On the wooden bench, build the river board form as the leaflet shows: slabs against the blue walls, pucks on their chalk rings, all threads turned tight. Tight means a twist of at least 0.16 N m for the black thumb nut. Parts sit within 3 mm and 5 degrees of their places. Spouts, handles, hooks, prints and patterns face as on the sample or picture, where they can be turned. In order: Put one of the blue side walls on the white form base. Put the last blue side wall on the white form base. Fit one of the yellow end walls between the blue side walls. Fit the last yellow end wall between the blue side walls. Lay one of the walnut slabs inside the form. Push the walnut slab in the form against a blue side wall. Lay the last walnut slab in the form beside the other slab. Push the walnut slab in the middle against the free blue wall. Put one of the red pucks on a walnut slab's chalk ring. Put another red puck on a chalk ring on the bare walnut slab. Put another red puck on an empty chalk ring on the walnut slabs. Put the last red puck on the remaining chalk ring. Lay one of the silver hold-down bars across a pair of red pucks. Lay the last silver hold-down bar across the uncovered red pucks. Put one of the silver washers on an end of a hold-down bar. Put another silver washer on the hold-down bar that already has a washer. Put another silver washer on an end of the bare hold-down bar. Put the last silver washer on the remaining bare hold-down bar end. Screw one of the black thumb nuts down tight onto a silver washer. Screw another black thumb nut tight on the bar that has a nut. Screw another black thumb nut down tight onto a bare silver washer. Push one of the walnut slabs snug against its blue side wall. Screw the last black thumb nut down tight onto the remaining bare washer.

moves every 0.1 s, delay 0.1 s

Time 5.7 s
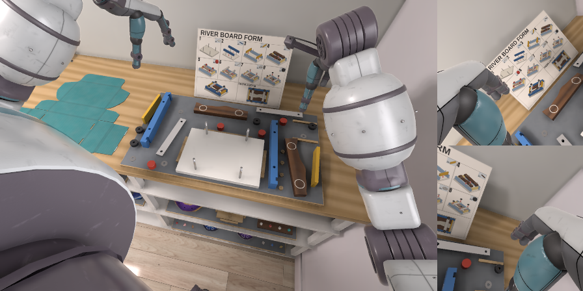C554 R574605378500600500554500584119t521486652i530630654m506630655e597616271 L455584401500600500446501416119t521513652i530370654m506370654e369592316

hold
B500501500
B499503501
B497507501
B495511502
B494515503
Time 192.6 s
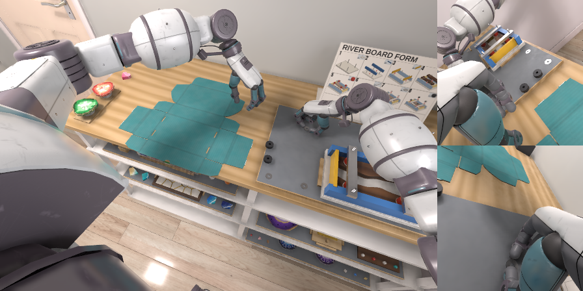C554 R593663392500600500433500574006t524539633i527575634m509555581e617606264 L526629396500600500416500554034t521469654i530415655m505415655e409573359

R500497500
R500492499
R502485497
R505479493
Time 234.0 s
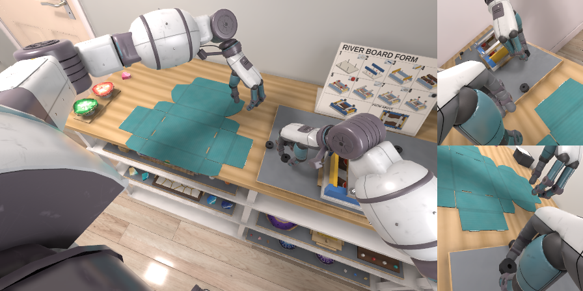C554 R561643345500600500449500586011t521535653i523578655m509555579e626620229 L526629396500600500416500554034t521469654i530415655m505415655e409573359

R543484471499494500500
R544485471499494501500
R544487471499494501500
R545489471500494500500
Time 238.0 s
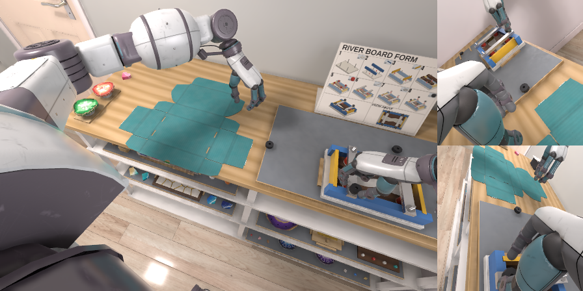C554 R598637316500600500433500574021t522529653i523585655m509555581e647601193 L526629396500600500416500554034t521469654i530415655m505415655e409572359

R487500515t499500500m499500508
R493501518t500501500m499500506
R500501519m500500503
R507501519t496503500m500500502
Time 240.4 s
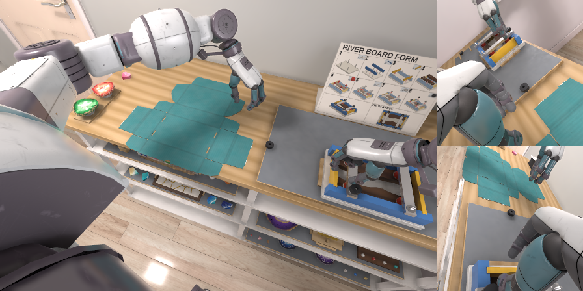C554 R598637327500600500432500573017t523534652i522588655m508554592e644604204 L526629396500600500416500554034t521469654i530415655m505415655e409572359

R514501487t497494501
R509501483t499494501
R501501481t501494501
R494501482
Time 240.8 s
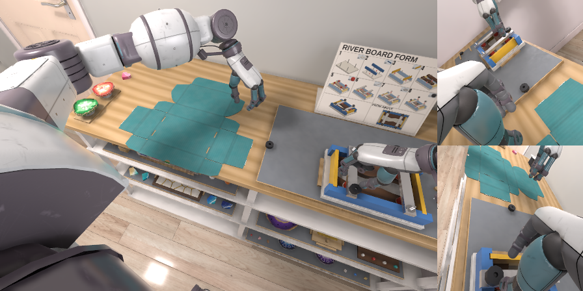C554 R603637322500600500432500573021t518530653i522588655m508554592e646602199 L526629396500600500416500554034t521469654i530415655m505415655e409573359

R487500486t503497500
R484500492
R482500499t504500500
R482501506t503501500
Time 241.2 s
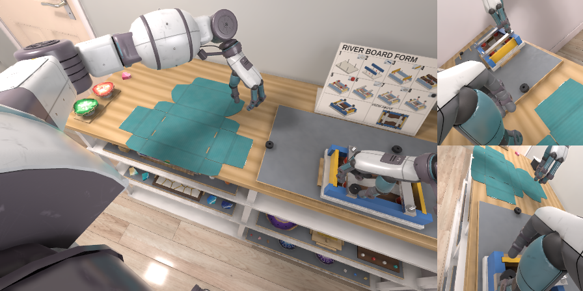C554 R598637317500600500432500573025t521525653i522588655m508554592e646601194 L526629396500600500416500554034t521469654i530415655m505415655e409573359

R486501512t502502500
R491501517t501504500
R499500519
R506500519t497505500
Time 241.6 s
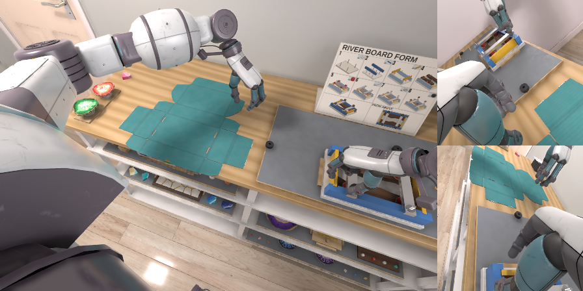C554 R593637322500600500432501573025t526526654i522588655m508554592e645604199 L526629396500600501416500554034t521469654i530415655m505415655e409573360

R514501515t494503499
R519501509t494501499
R520501501t495499500
R519500494t496496501
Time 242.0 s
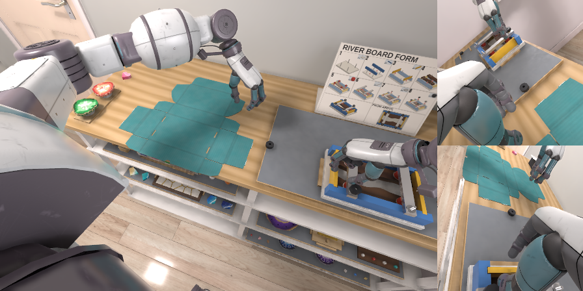C554 R598637327500600500432500573017t522534652i522588655m508554592e644604204 L526629396500600500416500554034t521469654i530415655m505415655e409572359

R515501487t498494501
R509501483t500494501
R501501481
R494500482t502496500
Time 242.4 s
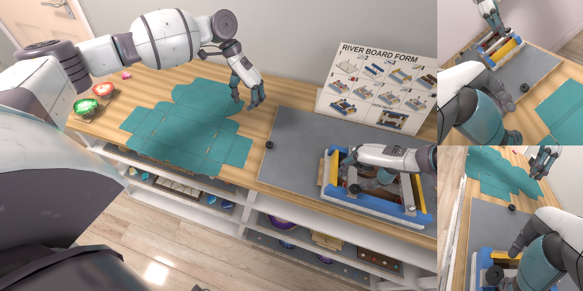C554 R603637322500600500432500573021t518529653i522588655m508554592e646602199 L526629396500600500416500554034t521469654i530415655m505415655e409573359

R487500486t503498500
R483500492t504499500
R482501499
R483501506t502502500
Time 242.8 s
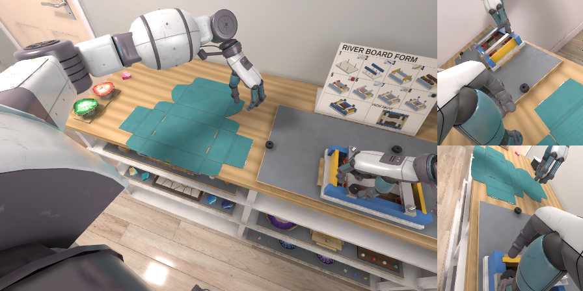C554 R598637317500600500432500573025t521526653i522588655m508554592e646602194 L526629396500600500416500554034t521469654i530415655m505415655e409573359

R486500513
R491500517t501504500
R499501519t500505500
R506501520
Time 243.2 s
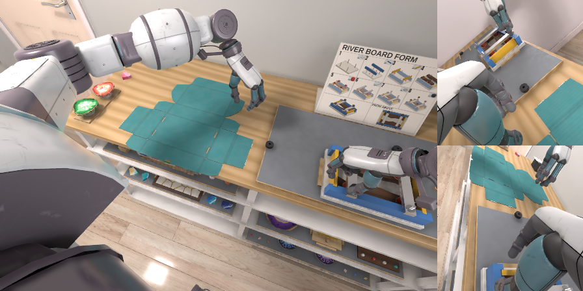C554 R593637322500600500432501574024t526526654i522588655m508554592e644604199 L526629396500600500416500554034t521469654i530415655m505415655e409573359

R514502519t495503499
R519502516t495500499
R523501506t495499500
R524500494t497498500
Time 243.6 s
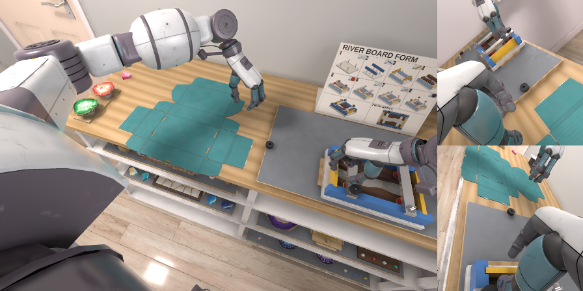C554 R598638329500600500432500573019t522531653i522588655m508554592e644605205 L526629396500600500416500554034t521469654i530415655m505415655e409572359

R519500482t500498501
R511500476
R501501474
R494501477
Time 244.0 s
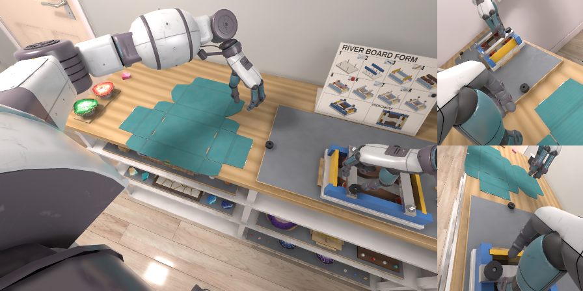C554 R605638322500600500432500573022t521529654i522588655m508554592e646602198 L526629396500600500416500554034t521469654i530415655m505415655e409573359

R493505487
R497507496
R499506501
hold
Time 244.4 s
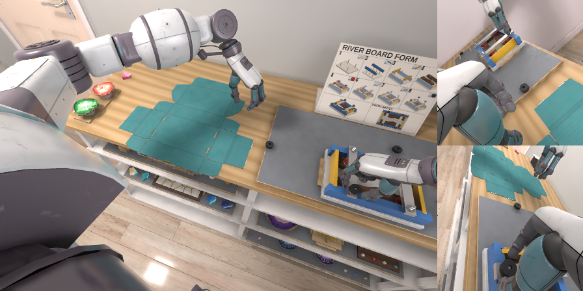C554 R603640317500600500432500573022t521529654i522588655m508554592e646601192 L526629396500600500416500554034t521469654i530415655m505415655e409573359

hold
R500500500
hold
Rt500505500i500496500
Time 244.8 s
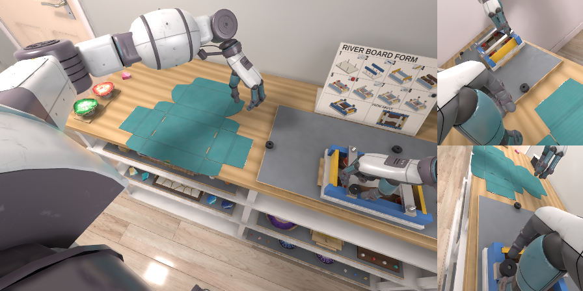C554 R603640317500600500432500573022t521529654i522588655m508554592e646602192 L526629396500600500416500554034t521469654i530415655m505415655e409573359

R500500501500501500500t501507500i501494500
hold
R500500501500502500500t500501500i501494500
Rt500500499i500495500
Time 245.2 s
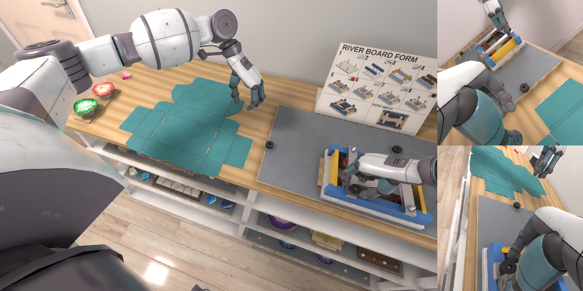C554 R603640317500600500433500574015t521533654i523582655m508554592e646602192 L526629396500600500416500554034t521469654i530415655m505415655e409573359

Ri500495500
R500500500500502500500t500502500i500499500
R500500500500504500500t501516496i502487496m500500499
R500500500500507500500t503530491i505475490m500500496
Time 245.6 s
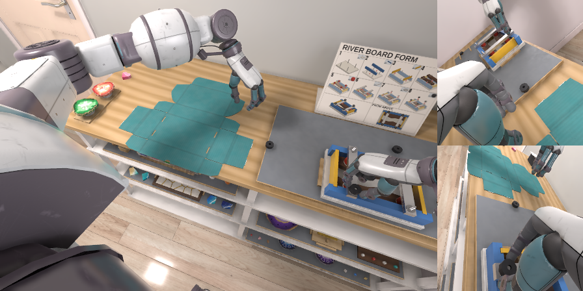C554 R603640317500600500435500576014t521532654i523579655m508554592e646602192 L526629396500600500416500554034t521469654i530415655m505415655e409573359

R500500500500510500500t504539485i506465484
R500500500500514500500i506466485m500500496
R500500500500517500500t505537486m500500496
R500499500500519500500m500500496
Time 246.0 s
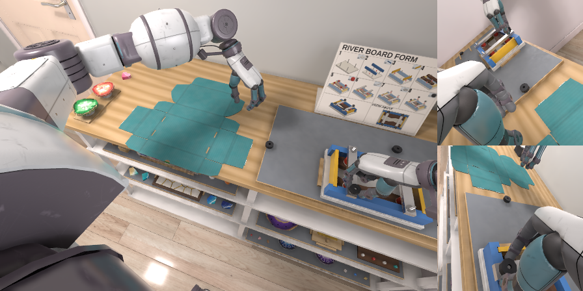C554 R603640317500600500448500585010t520535653i525577654m508554588e645602190 L526629396500600500416500554034t521469654i530415655m505415655e409573359

R500500501500520500500t507537486m500500496
R500500501500520499500
R500500501500520499500m500500496
R500500500501520500500
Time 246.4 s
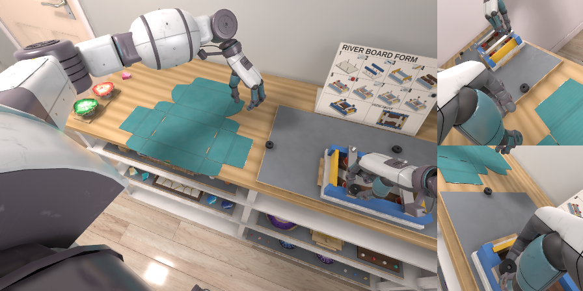C554 R603640317500600499473501596010t521535653i524577654m509554583e643605187 L526629396500600500416500554034t521469654i530415655m505415655e409573359

R500500500501520500500
R500500501500520499500i506467486m500501498
R500500501500520499500e492512504
R500500501500520500500
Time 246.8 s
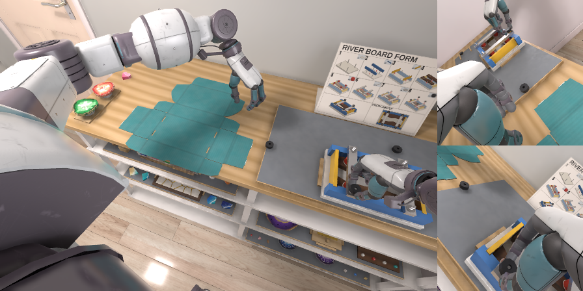C554 R604640317500600500501500600011t521535653i524576654m509555580e640609186 L526629396500600500416500554034t521469654i530415655m505415655e409573359

R500500501500520500500
R500500501500520499500
R500500501500520499500
R500500501500520499500
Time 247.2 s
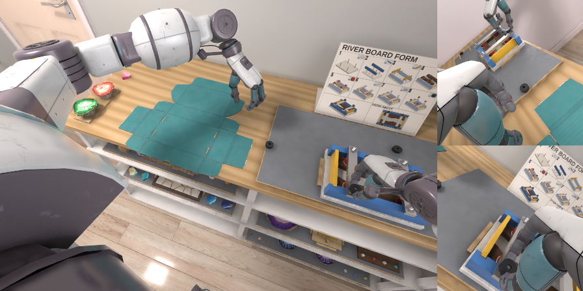C554 R604640317500600500528500596011t520535653i525576655m509555579e636614187 L526629396500600501416500554034t521469654i530415655m505415655e409572359

R500500501499520500500
R500500501499520499500
R500500501499520499500
R500500501500518499500t510537486m500501499
